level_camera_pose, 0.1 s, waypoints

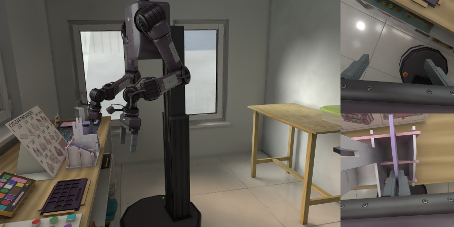R -460 394 1329, -27 96 -4, -17 0 99, 4. L -187 349 967, -15 99 -9, -50 0 86, 110. Base. Camera 1251, -1 22 97, 100 3 0
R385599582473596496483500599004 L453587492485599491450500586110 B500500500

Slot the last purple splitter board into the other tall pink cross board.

R385599582473596495483500598000
